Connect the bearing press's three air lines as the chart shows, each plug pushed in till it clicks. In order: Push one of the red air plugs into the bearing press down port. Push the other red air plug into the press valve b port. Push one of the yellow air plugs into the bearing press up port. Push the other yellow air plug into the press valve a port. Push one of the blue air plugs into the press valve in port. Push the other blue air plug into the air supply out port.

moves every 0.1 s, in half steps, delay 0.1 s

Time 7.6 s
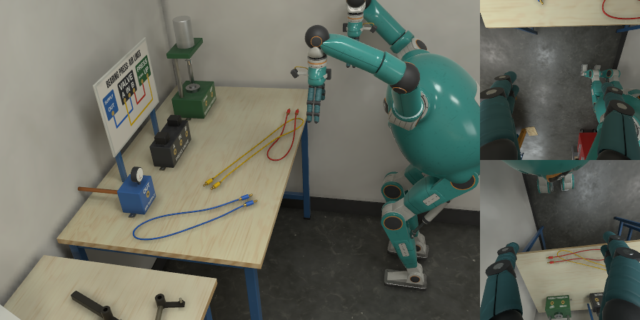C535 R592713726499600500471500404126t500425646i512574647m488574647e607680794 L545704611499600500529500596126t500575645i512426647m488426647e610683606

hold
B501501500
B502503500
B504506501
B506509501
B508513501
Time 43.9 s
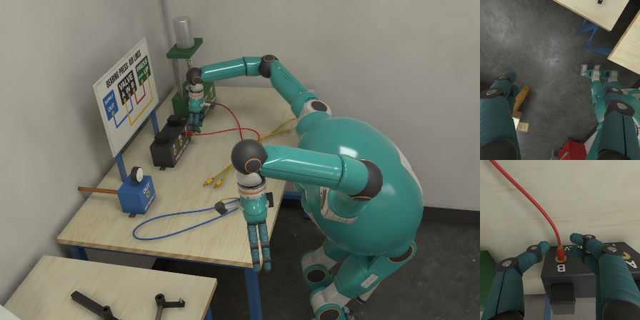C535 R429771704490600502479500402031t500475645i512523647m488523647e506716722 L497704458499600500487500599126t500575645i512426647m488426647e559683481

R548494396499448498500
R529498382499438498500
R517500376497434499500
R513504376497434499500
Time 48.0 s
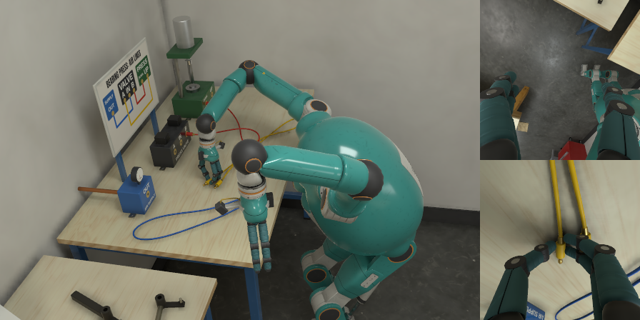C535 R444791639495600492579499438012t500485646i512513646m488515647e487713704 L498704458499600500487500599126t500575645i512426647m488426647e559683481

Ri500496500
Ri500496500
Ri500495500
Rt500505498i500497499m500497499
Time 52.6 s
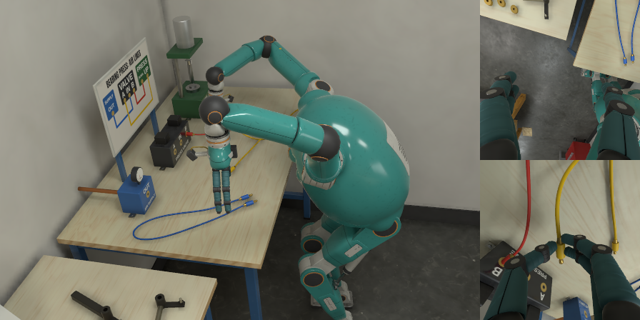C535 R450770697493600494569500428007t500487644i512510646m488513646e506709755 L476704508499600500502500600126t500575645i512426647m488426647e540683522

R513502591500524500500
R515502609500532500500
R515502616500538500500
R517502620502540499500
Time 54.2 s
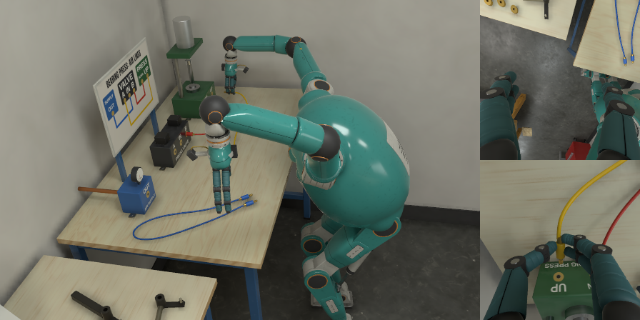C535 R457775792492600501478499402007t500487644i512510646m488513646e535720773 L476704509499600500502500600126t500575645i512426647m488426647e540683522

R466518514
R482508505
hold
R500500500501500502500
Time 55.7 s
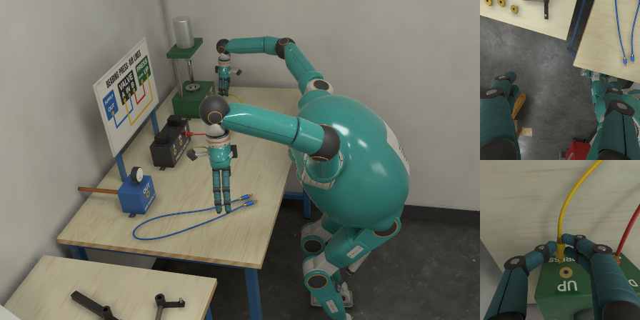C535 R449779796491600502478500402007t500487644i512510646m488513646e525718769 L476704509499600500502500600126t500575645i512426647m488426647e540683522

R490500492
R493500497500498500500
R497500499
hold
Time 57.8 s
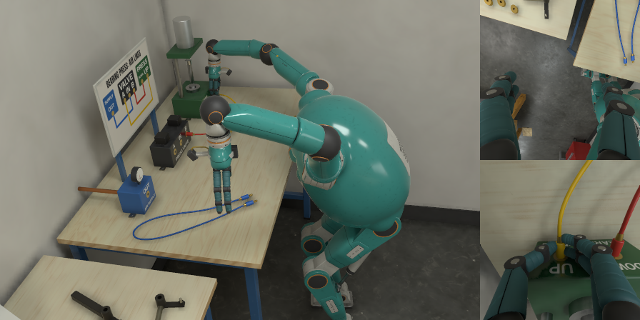C535 R438780797492600501481500402007t500487644i512510646m488513646e508720761 L476704508499600500502500600126t500575645i512426647m488426647e540683522

R497500499
R503502498
R507502496
R507502496
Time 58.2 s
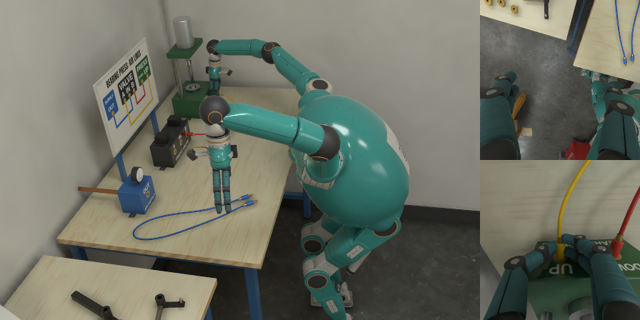C535 R438780797491600502481500402007t500487644i512510646m488512646e510719762 L476704509499600500502500600126t500575645i512426647m488426647e540683522

hold
hold
R502500499t500524487
R500500500t500516492i500488494m500488495
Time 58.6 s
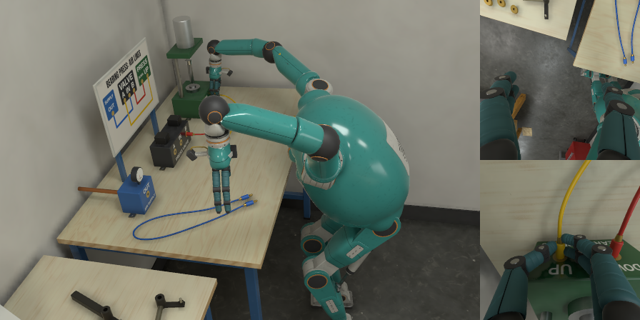C535 R438780797491600502481500402007t500487644i512510646m488512646e511719763 L476704509499600500502500600126t500575645i512426647m488426647e540683522

R500500500t500501499i500502499m500501499
R502498499t500490501i500512500m500509500
R506488498t500488501i500513500m500511500
R514476496t500488501i500511501m500510501
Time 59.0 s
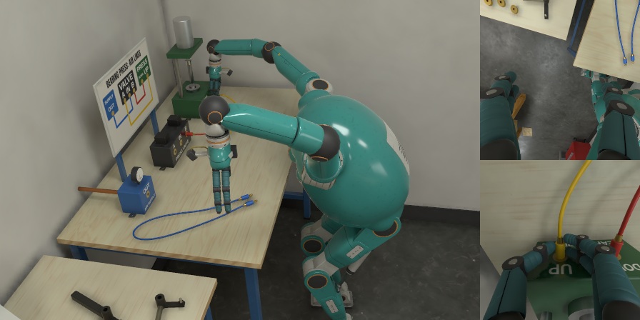C535 R439779797491600502481500402017t500482645i512516646m488517646e511719762 L476704509499600500502500600126t500575645i512426647m488426647e540683522

R533464493t500495501i500505501m500505501
R555458489t500499500m500501500
R579466483t500501500m500499500
R599478477497500499500
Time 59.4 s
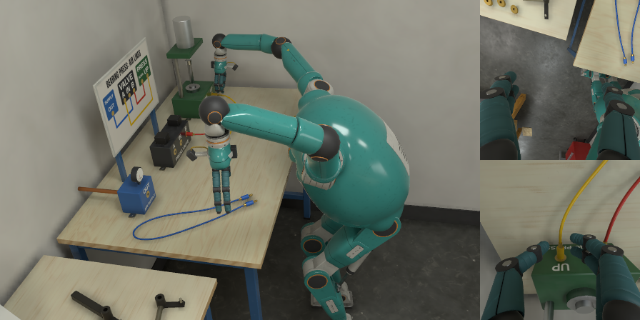C535 R448771795491600502481500402032t500475646i512523647m488524646e521717767 L476704508499600500502500600126t500575645i512426647m488426647e540683522

R608486476t500501500
R610492475
R612496474
R610498475498500497500
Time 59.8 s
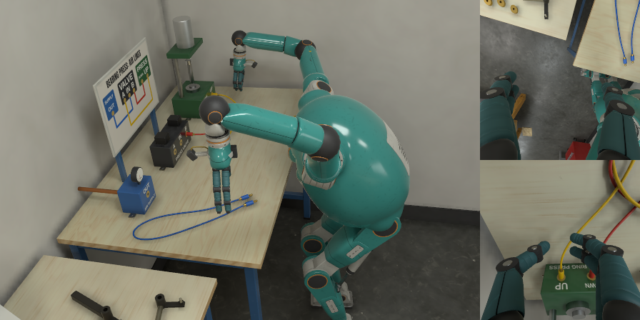C535 R471768790490599502481500402030t500476645i512523647m488523646e547725776 L476704509499600500502500600126t500575645i512426647m488426647e540683522

R600500479
R588500482e580514492
R567498486e568488488
R544498491e543480489
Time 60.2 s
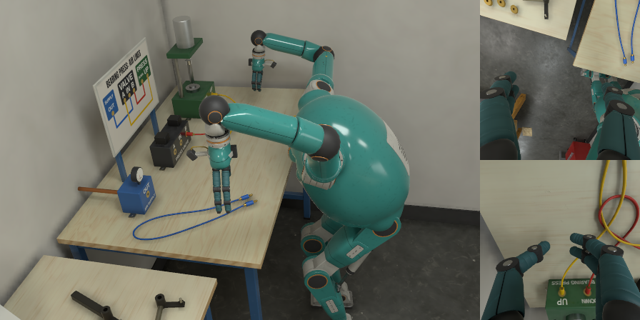C535 R492768785491600502481500402030t500476645i512523647m488523646e567734776 L476704509499600500502500600126t500575645i512426647m488426647e540683522

R521500496e520490494
Re508494497
R500500500
hold
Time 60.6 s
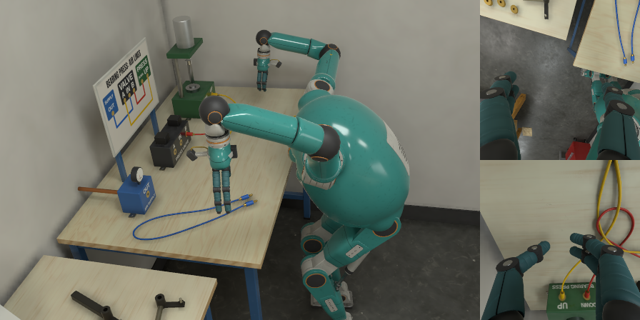C535 R496768784492600501481499402030t500476645i512523647m488523646e573732774 L476704509499600500502500600126t500575645i512426647m488426647e540683522

B500501501
B500502509
B499505523
B498509539
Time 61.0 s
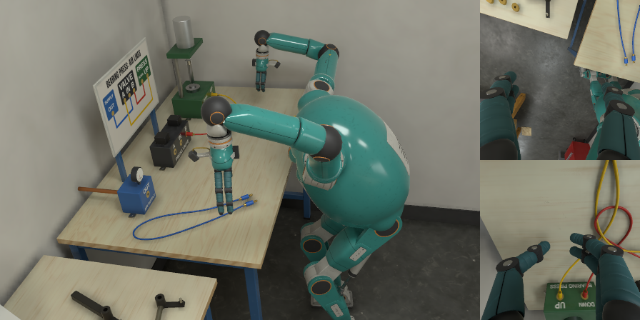C535 R493768783492600501483499401030t500476645i512523647m488523646e571732774 L478704506499600500500500600126t500575645i512426647m488426647e541683522

B498512552
B498515562
B497516567
B497516568
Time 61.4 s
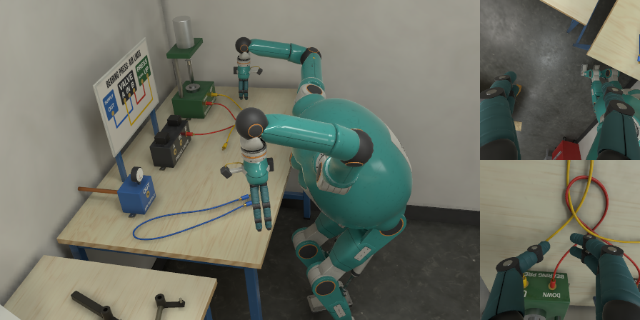C535 R471768763492600499500499400030t500476645i512523647m488523646e552732768 L502704488499600500484500599126t500575645i512426647m488426647e559683514

B497514565
B497513557
B498510545
B499507531
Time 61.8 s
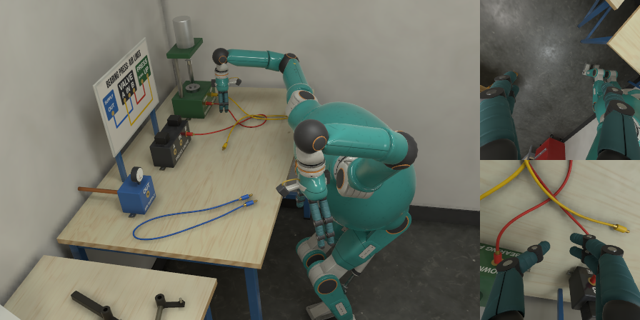C535 R450768737492600498518499402030t500476645i512523647m488523646e527731757 L532704473499600500465500594126t500575645i512426647m488426647e585683509

B499503515
hold
hold
hold
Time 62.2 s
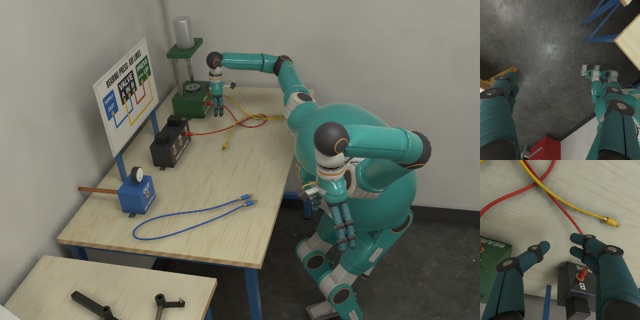C535 R447768731492600498522499403030t500476645i512523647m488523646e520731752 L539704470499600500462500592126t500575645i512426647m488426647e593683509

hold
hold
hold
R504504487500492500500
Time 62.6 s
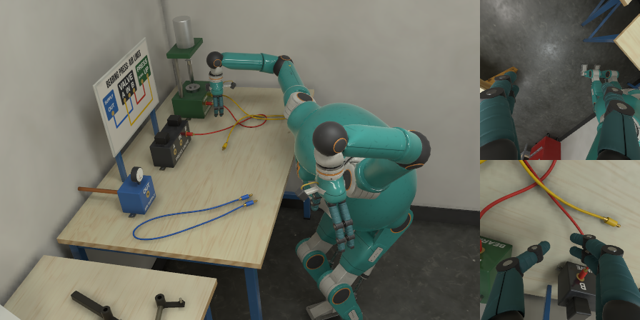C535 R447768731492600497522499403030t500476645i512523647m488523646e521732752 L539704470499600499462500592126t500575645i512426647m488426647e592683509

R508508472500480500500
R510512462500464500500
R512514458500448500500
R513516454500438500500
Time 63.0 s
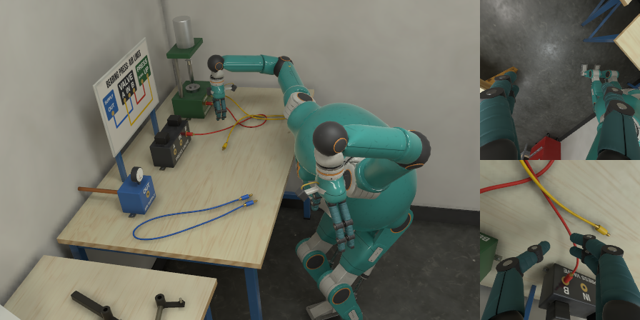C535 R448770724493600496542500409030t500476645i512523647m488523646e521732753 L539704470499600499462500592126t500575645i512426647m488426647e592683509

R515518449500432500500
R514518445498430500500e492504499
R516516445498432500500e490498498
R515516449498434500500
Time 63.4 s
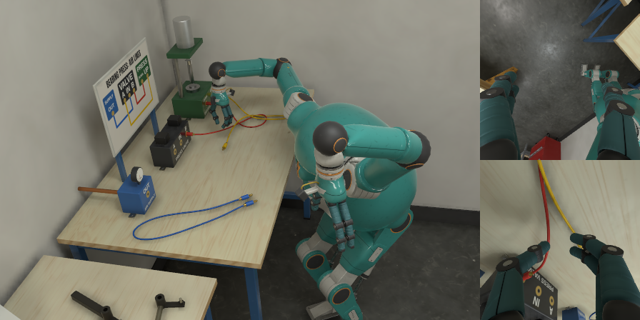C535 R452774713495600493581500442030t500476645i512523647m488523646e519734752 L539704470499600499462500592126t500575645i512426647m488426647e592683509

R513516454498442500500
R510512462498458500500
R508510471500476500500
R506506483500488500500
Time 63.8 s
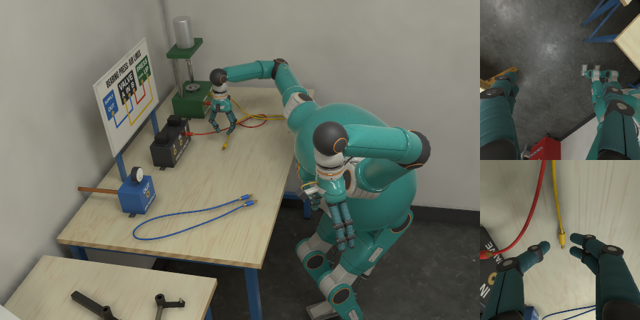C535 R454777704498600491597500476030t500476645i512523647m488523646e516734752 L539704470499600499462500592126t500575645i512426647m488426647e592683509

hold
R500500500
hold
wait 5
R498516500500502500500
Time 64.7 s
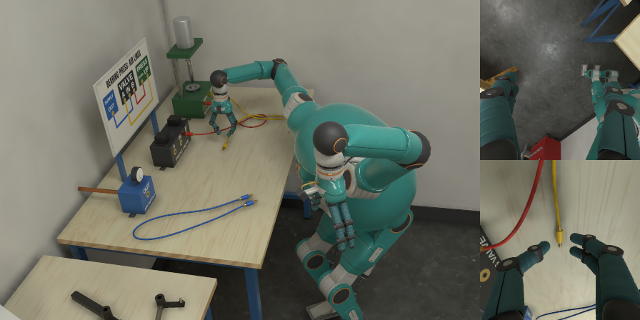C535 R455778702498600491598500479030t500476645i512523647m488523646e515734752 L539704470499600499462500592126t500575645i512426647m488426647e592683509

R498532500500504500500
R500546500500506500500
R500554498500506500500e506496501
R500548498
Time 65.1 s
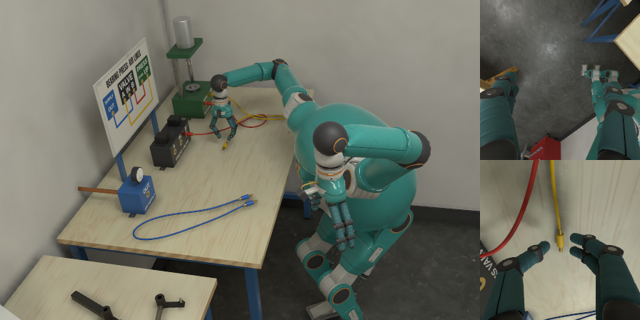C535 R454784702498600491597500476030t500476645i512523647m488523646e516735752 L539704470499600499462500592126t500575645i512426647m488426647e592683509

R500534498
R500516500
R500504500
hold
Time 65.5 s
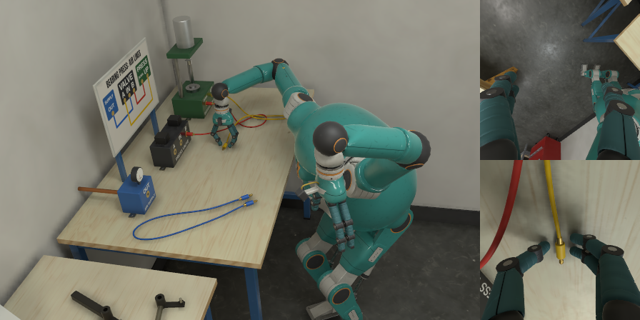C535 R454791702498600491597500475030t500476645i512523647m488523646e516735752 L539704470499600499462500592126t500575645i512426647m488426647e592683509

hold
Rt500505500i500495500m500496500
hold
Rt500505500m500496500
Rt500505500i500495500m500496500
Rt500505500i500495500m500496500
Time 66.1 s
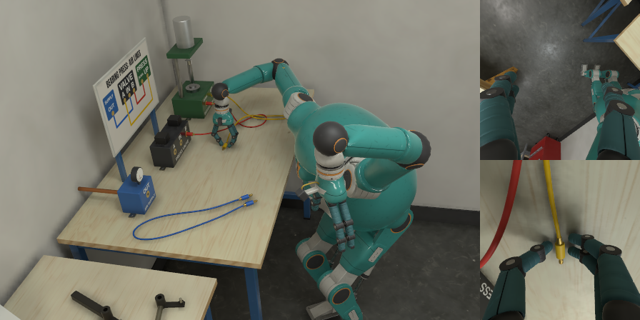C535 R455791702498600491597500475022t500480645i512520646m488519646e516735752 L539704470499600499462500592126t500575645i512426647m488426647e592683509

Rt500505500m500496500
Rt500505500i500495500m500496500
Rt500505500i500495500m500495500
Rt500499500m500501500
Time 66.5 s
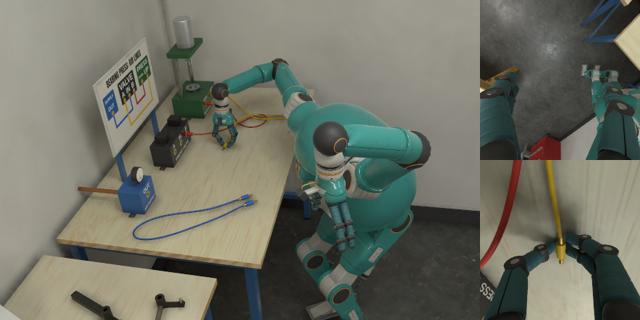C535 R455791702498600491597500475013t500486646i512517646m488516647e516735752 L539704470499600499462500592126t500575645i512426647m488426647e592683509

Ri500495500
Ri500495500m500500499
hold
Ri500495500
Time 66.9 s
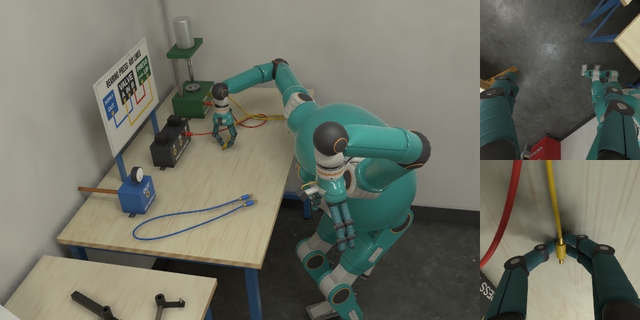C535 R454791702498600491597500475012t500485646i512512647m488516647e516735752 L539704470499600499462500592126t500575645i512426647m488426647e592683509

Rt500507498i500497499m500496499
Rt500517492i500490495m500488496
Rt500525486i500483491m500482492
Rt500526485i500479490m500480491
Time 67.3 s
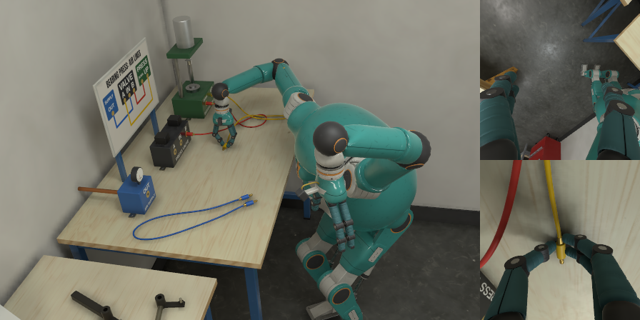C535 R455791702498600491597500475009t500487645i512511646m488515646e516735752 L539704470499600499462500592126t500575645i512426647m488426647e592683509

hold
Rt500524487
hold
hold
R498484500
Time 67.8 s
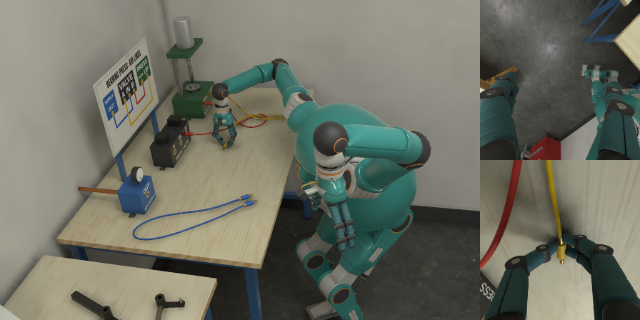C535 R454791702498600491597500475007t500489644i512511646m488514646e516735752 L539704470499600499462500592126t500575645i512426647m488426647e592683509

R498464498500504500500
R495442493500520500500
R492430485500540500500
R486438476500556500500
